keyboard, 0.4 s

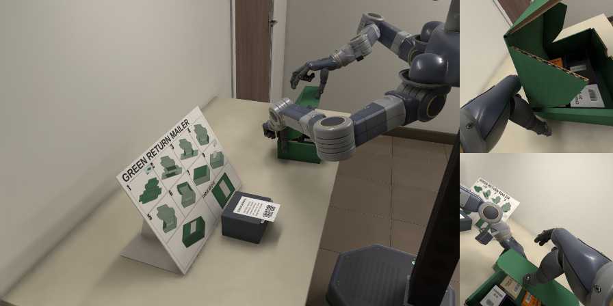R 260 496 1249, -40 89 -23, -91 -40 4, 79, tips 15 0 125, 24 94 126, 7 95 125, -10 40 66, -21 39 60. L 173 686 1208, 12 99 11, 19 9 -98, 95, tips 15 8 124, 24 -102 125, 6 -102 126, -10 -40 66, -22 -39 60. Base. Camera 742, -1 51 86, 100 2 0

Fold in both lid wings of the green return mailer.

R> d22 f28 s6 L> x1
